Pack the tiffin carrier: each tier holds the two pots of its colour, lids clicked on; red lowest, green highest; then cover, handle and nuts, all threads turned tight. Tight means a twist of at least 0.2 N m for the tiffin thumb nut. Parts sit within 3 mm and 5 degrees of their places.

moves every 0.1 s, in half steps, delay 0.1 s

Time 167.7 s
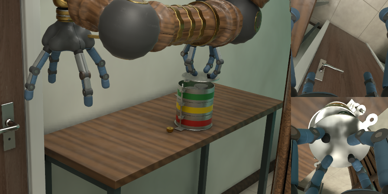C519 R556623699500600500574500433091t500445679i535500674m500556679r465500674e643535754 L452598552500600500556500417195t500610679i610500679m500390679r390500679e494540458

R494502506t500516495i501500500m500476493r500501500
R494502506t500515496m500477494r499500501
R494504506
R496504506
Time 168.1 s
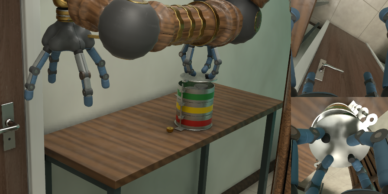C519 R555624700500600499574500433091t500445679i534500673m500556679r466500673e642536755 L452598552500600500556500417195t500610679i610500679m500390679r390500679e494540458

R498504504i501500501m500478494r498500500
R498504504
R500506502
R502508500
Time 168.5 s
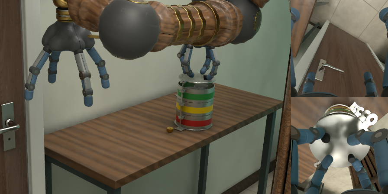C519 R553625701500600499574500433091t500445679i535500674m500556679r464500674e641537755 L452598552500600500556500417195t500610679i610500679m500390679r390500679e494540458

R502510500t500516496i499500500m500477494r501500500
R502508500
R502504500
hold
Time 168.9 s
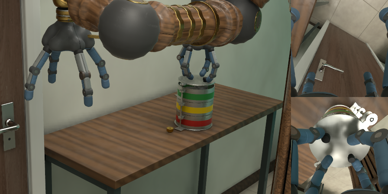C519 R553627701500600500574500433091t500445679i535500674m500556679r465500674e641538755 L452598552500600500556500417195t500610679i610500679m500390679r390500679e494540458

hold
R504506500t500514496i501500500m499479494r499500500
R504514500
R502516500
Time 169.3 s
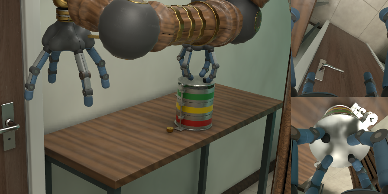C519 R553628701500600500574500433092t500445679i535500674m500556679r465500674e641539755 L452598552500600500556500417195t500610679i610500679m500390679r390500679e494540458

R502512500500498500500t500511497i501500500m500484496
R504506500t500504499m500495499
Rt500499500m501500500
Rt500499500i501500500m500501500r499500500
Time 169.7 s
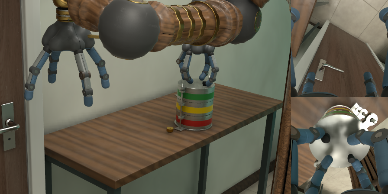C519 R553631701500600500575500433092t500445679i536500674m499557679r464500674e640541755 L452598552500600500556500417195t500610679i610500679m500390679r390500679e494539458

R502500500t500498500i502500500m500501500r498500500
Rt500498500i503500500m500502500r497500500
Rt500494500i509500502m500505500r491500502
Rt500491500i522500504m500512500r479500504
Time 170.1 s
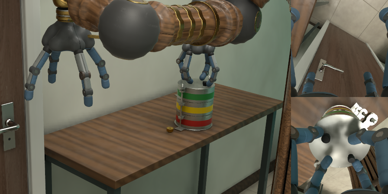C519 R553631701500600500575500433098t500442679i538500674m500559679r462500674e640541755 L452598552500600500556500417195t500610679i610500679m500390679r390500679e494540458

Rt500494500i522500504m500512500r478500504
Rt500499499i517500502m501511499r483500502
Rt500501500i509500501r491500501
Rm500499500
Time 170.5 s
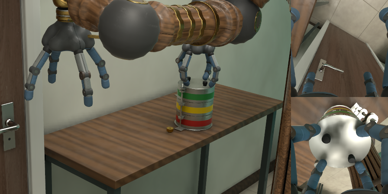C519 R553631701500600500575500433116t500436679i560500678m500572679r440500678e640541755 L452598552500600500556500417195t500610679i610500679m500390679r390500679e494540458

Rm500494500
Ri502500500m500492500r499500500
Ri502500500m500493500r499500500
Ri502500500
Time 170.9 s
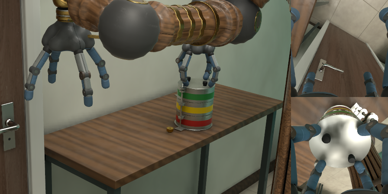C519 R553631701500600500575500433111t500436679i563500679m500567678r437500679e640541755 L452598552500600500556500417195t500610679i610500679m500390679r390500679e494540458

Ri502500500
R504498500
R504486500
R502472502t500503500i498500500m500497500r502500500e500478498
R502454506t500505500i495500500m500495500r504500500e508466498
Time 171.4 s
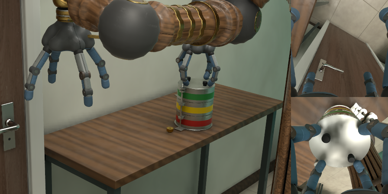C519 R553629701500600500575500433108t500436679i565500679m500564679r437500679e641538755 L452598552500600500556500417195t500610679i610500679m500390679r390500679e494539458

R503444520e518464495
R504460560500506500500t500502500i498500500m500498500r502500500
R506486602500510500500t500507499i491500499m500491499r509500499
R507510622500512500500t500501500i498500500m500499500r501500500e548508494
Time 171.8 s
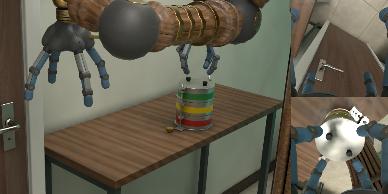C519 R553620708500600500573500432099t500441679i560500679m500560679r440500679e645533754 L452598552500600500556500417195t500610679i610500679m500390679r390500679e494540458

R505524624500516500500e538514496
R505532620500518500500e530524499
R505540616502518502500e522530499
R504548612504518500500e508532502
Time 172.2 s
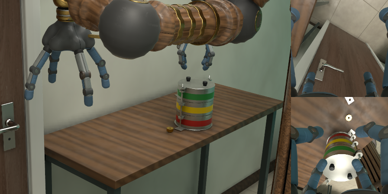C519 R554624735500600498565499424096t500442679i558500679m500558679r442500679e655537753 L452598553500600500556500417195t500610679i610500679m500390679r390500679e494539458

R504554610502518500500e498534502
R504564604502516502500
R504574594504514502500
R503580576504512500500
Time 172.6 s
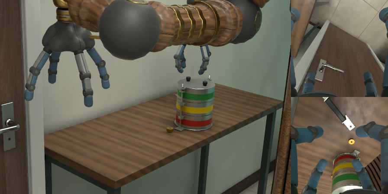C519 R554637759500600498555499416097t500442679i558500679m500558679r441500679e656545753 L452599552500600500556500417195t500610679i610500679m500390679r390500679e494540458

R502582554502508500500e480546503
R501566528
R500544510
R502522500
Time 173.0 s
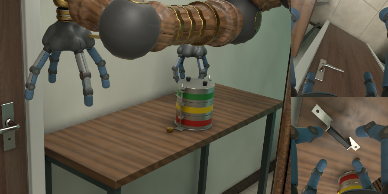C519 R554653772500600498549499413097t500442679i558500679m500558679r441500679e653555754 L452598553500600500556500417195t500610679i610500679m500390679r390500679e494540458

hold
hold
hold
hold
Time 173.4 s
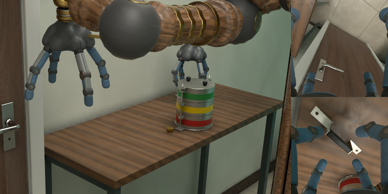C519 R554656772500600499550500413097t500442679i558500679m500558679r441500679e653557754 L452598552500600500556500417195t500610679i610500679m500390679r390500679e494540458

hold
R500500498
hold
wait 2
R502510500
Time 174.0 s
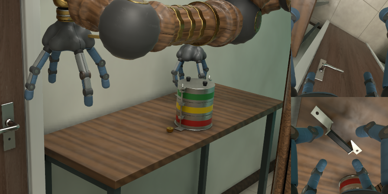C519 R554656772500600500550500413097t500442679i558500679m500558679r441500679e653557754 L452598553500600500556500417195t500610679i610500679m500390679r390500679e494540458

R502524500
R502534498502502500500
R502536498t500503500i498500500m500498500r502500500
R502530500t500509500i492500500m500492500r508500500e490512500
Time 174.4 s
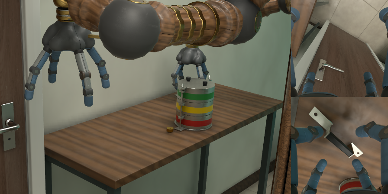C519 R554662772500600500549500413097t500442679i558500679m500558679r441500679e652561753 L452598553500600500556500417195t500610679i610500679m500390679r390500679e494540458

R502520500t500512500i488500500m500488500r511500500
R502508498t500512500i488500500m500488500r511500500
Rt500501500i498500500m500499500r503500500
Rt500506497i495500498m500492497r505500498
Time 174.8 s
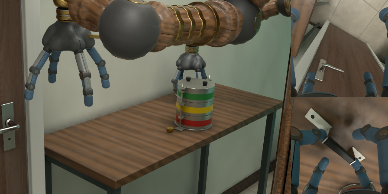C519 R554666772500600500549500413082t500451680i547500679m500552680r452500679e651562753 L452598553500600500556500417195t500610679i610500679m500390679r390500679e494540458

Rt500512495i488500495m500482494r512500495
Rt500517494i482500493m500477492r518500493
Rt500516495r514500495
R502496500t500518494i491500497m500475492r509500497
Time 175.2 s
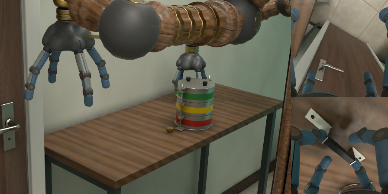C519 R554666772500600500549500413080t500451679i534500673m500551678r466500673e651562753 L452598553500600500556500417195t500610679i610500679m500390679r390500679e494540458

R502480498
R502460498500502500500i498500500r502500500
R502430494500510500500
R501406486500520500500e512448502
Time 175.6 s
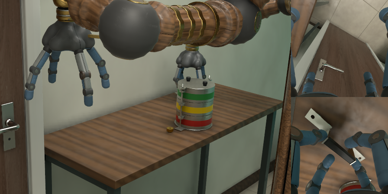C519 R554662772500600500548500412080t500452679i528500672m500551678r471500672e652560753 L452598553500600500556500417195t500610679i610500679m500390679r390500679e494540458

R501390472500534500500e510438502 Le494498504
R500384458498546500500e510438500 Le494502504
R498388440498554500500e508440498
R497396424498558500500e504440496
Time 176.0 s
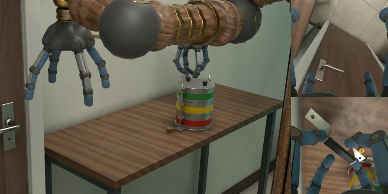C519 R554639766499600501525501403080t500452679i528500672m500551678r471500672e656547753 L452598553500600500556500417195t500610679i610500679m500390679r390500679e494540458

R496410410498560500500e496444496
R496424398498562500500e490450496
R496438388498562500500e482460499
R495454382496560498500e474466501
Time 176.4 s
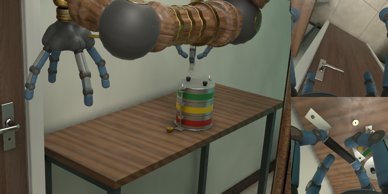C519 R553617744499600502473501404080t500452679i528500672m500551678r471500672e656531752 L452598552500600500556500417195t500610679i610500679m500390679r390500679e494540458

R493468378496554500500e464466501
R493482374498548500500e450472502
R493496380498534500500e442486504
R496510396496520500500e446500506
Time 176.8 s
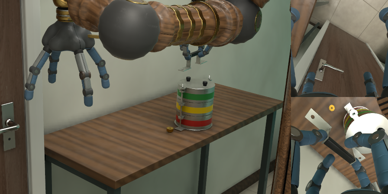C519 R551611721499600502441501419080t500452679i528500672m500551678r471500672e650525752 L452598552500600500556500417195t500610679i610500679m500390679r390500679e494540458

R499522428496510500500e456510506
R500526460
R501516484
hold
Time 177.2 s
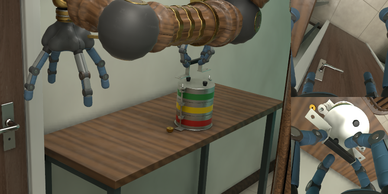C519 R550616704500600501433500426080t500452679i528500672m500551678r471500672e640526753 L452598552500600500556500417195t500610679i610500679m500390679r390500679e494540458

hold
hold
hold
R506502498
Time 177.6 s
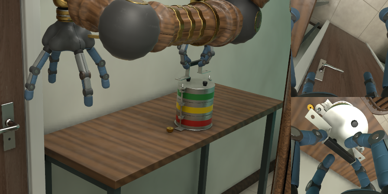C519 R550616704499600500433500425080t500452679i528500672m500551678r471500672e641526753 L452598552500600500556500417195t500610679i610500679m500390679r390500679e494540458

R508504496
R510504494
R510504494
R510504494
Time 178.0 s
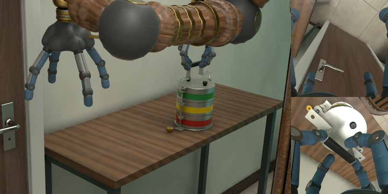C519 R552617703500600500433500425080t500452679i528500672m500551678r471500672e641527753 L452598552500600500556500417195t500610679i610500679m500390679r390500679e494540458

R510504496500500498500
R508506496
R506506498
R506508498
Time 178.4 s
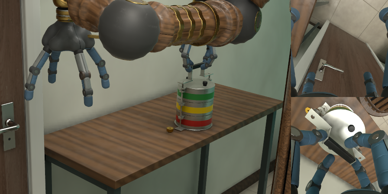C519 R553618702500600500433501425080t500452679i528500672m500551678r471500672e641527753 L452598552500600500556500417195t500610679i610500679m500390679r390500679e494540458

R504508500
R504510500
R504510500
hold
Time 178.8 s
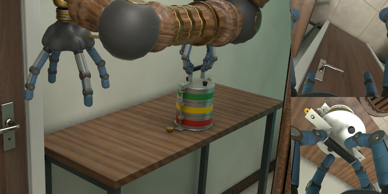C519 R553621701501600500433500425080t500452679i528500672m500551678r471500672e641529754 L452598552500600500556500417195t500610679i610500679m500390679r390500679e494540458

hold
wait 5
R504504500
R504510500
R504510500
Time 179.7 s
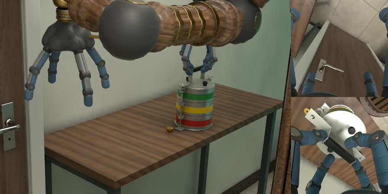C519 R553621701500600500433501425080t500452679i528500672m500551678r471500672e641530754 L452598552500600500556500417195t500610679i610500679m500390679r390500679e494540458

R502508500t500513496m500481494
R502506500t500504499m500493499
Rt500499500i501500500m500501500r499500500
Rt500499500i502500500m500501500r498500500
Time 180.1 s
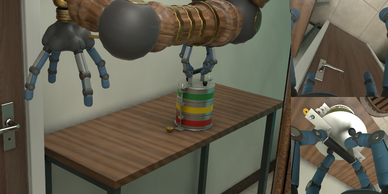C519 R553623701500600500433500425081t500451679i528500672m500552679r471500672e640531754 L452598552500600500556500417195t500610679i610500679m500390679r390500679e494540458

Rt500499500i503500500m500502500r497500500
Rt500498500m500502500
Rt500494500i509500502m500505500r491500502
Rt500492500i520500505m500508500r481500505
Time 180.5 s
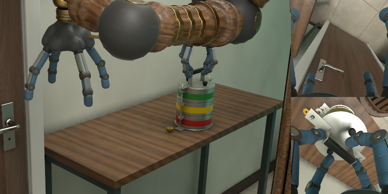C519 R553624701501600500433500425086t500448679i531500672m500554679r469500672e640531754 L452598552500600500556500417195t500610679i610500679m500390679r390500679e494540458

R504498500t500495500i521500506m500505500r479500506
Rt500499500i517500504m500501500r483500504
Ri510500502m500498500
Rm500497500r495500501
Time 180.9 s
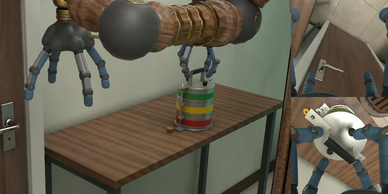C519 R553623701500600500433500425097t500443679i552500678m500560679r447500678e640531754 L452598552500600500556500417195t500610679i610500679m500390679r390500679e494540458

Ri503500501
hold
hold
R502486500i501500500
R502472500t500503500i497500500m500497500r502500500e504478498
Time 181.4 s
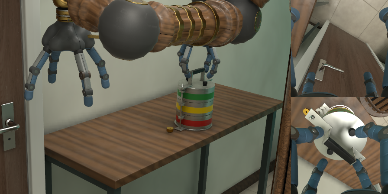C519 R553623701501600500433500425095t500443679i556500679m500557679r444500679e640531754 L452598552500600500556500417195t500610679i610500679m500390679r390500679e494540458

R504452500t500509500i492500500m500492500r508500500e510468496
R498438494500502500500t500512500i488500500m500488500r511500500e498462492
R471444469502514496500t500512500i488500500m500488500r511500500e440458492
R440462444506528492500t500512500i488500500m500488500r511500500e378458491
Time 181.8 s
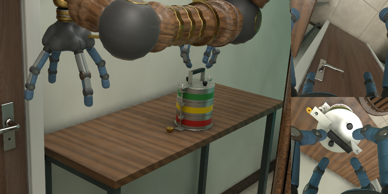C519 R552612700501600501432501427076t500453679i548500679m500548679r452500679e641524753 L452598552500600500556500417195t500610679i610500679m500390679r390500679e494540458

R429484435512546488500t500512500i488500500m500488500r511500500
R433502437517560485500t500511500i488500500m500488500r511500500e339500478
R442514442522564487500t500505500i495500500m500495500r510500500e345518470
R448524446524566489500t500504500i495500500m500495500r505500500e352504454
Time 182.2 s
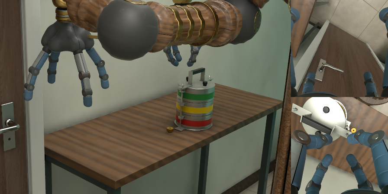C519 R537610687512599509410515459048t500467679i534500679m500535679r465500679e610518749 L451599552500600500556500417195t500610679i610500679m500390679r390500679e494540458

R452540450526566491500t500502499i498500499m500498499r501500499e360500444
R456558454528562493500t500506498i491500497m500491497r506500497e367520439
R469586467520544495500t500501500i498500500m500498500r501500500e400546456
R483608483510524500500t500505498i493500497m500493497r508500497e435560473
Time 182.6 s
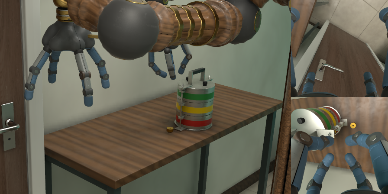C519 R527621676526595519404525508038t500472678i529500677m500529677r470500677e578521737 L452598552500600500556500417195t500610679i610500679m500390679r390500679e494539458

R498616496504510502500t500498501i503500502m500502502r498500502
R510616506m500502501r499500501
R516608511i504500502r497500502e494570506
R516594511e496556502
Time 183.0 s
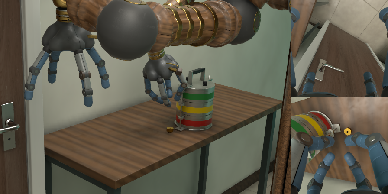C519 R526647676529594520405526517039t500471678i530500679m500530678r471500678e568536733 L452598553500600500556500417195t500610679i610500679m500390679r390500679e494540458

R514570509e500544502
R512546508e502530504
R506520506
R504506502
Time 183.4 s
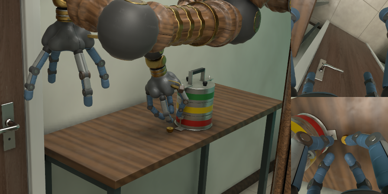C519 R528661678528594520405526516041t500470679i530500679m500530679r470500679e568546734 L452598552500600500556500417195t500610679i610500679m500390679r390500679e494540458

hold
hold
hold
hold
R502512502
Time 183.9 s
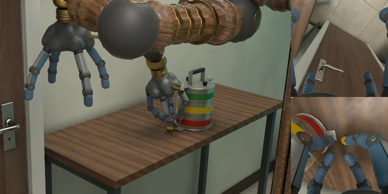C519 R528661678528594520405525516041t500470679i530500679m500530679r470500679e568546734 L452598552500600500556500417195t500610679i610500679m500390679r390500679e494539458

R502526502
R502538502
R502542500t500503500i497500500m500498500r502500500
R502534500t500508500i491500500m500492500r508500500
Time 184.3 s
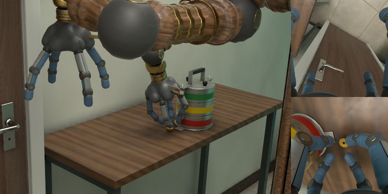C519 R528668678528594520405525516040t500470679i530500679m500530679r470500679e567552733 L452598552500600500556500417195t500610679i610500679m500390679r390500679e494539458

R502522500t500512500i488500500m500488500r512500500e494514494
R504512500t500510500i488500500m500488500r512500500e496506496
R504506500t500503499i494500498m500495498r505500498e498504498
Rt500505496i490500494m500491494r508500494e498504498
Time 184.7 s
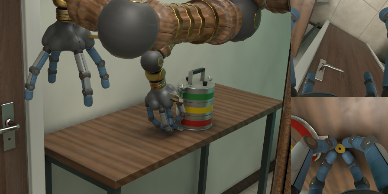C519 R528672678528594520405525516020t500481679i521500680m500521679r480500679e567554733 L452598552500600500556500417195t500610679i610500679m500390679r390500679e494539458

Rt500503497i494501495m500495496r505501496
Ri496501497m500497498r504501498
Ri497501498m500497499
R500500498t500501500m500498499
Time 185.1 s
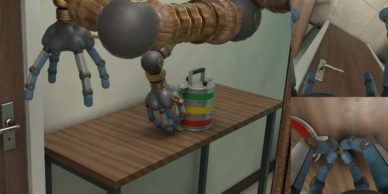C519 R528673678528594520405525516015t500483677i517499677m500518677r482499677e567554733 L452598552500600500556500417195t500610679i610500679m500390679r390500679e494539458

R494500490
R485500481
R481500473t500503499i496499499m500496498r505502498
R479500469t500503498i495499498m500495498r506502497
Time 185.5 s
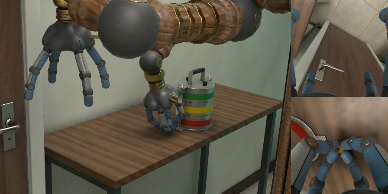C519 R526673676528594520405525516016t500483677i517500677m500518677r482499677e565555731 L452598552500600500556500417195t500610679i610500679m500390679r390500679e494539458

R479500471t500504498i493500496m500493496r508501496
R483500475i492500496m500493497
R491500484t500498500i498500498m500498498r504501497
Rt500490502i508500501m500507501r495501500
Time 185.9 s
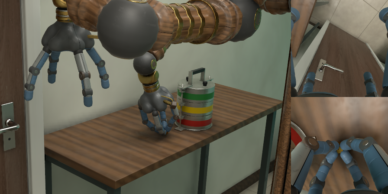C519 R522672670528594520405525516011t500485676i516500676m500516676r482499677e560557727 L452598552500600500556500417195t500610679i610500679m500390679r390500679e494539458

Rt500486503i514500503m500513503r489502502
Rt500486503i514500503m499514504r487502503
Rt500493501m500509502r491501502
hold
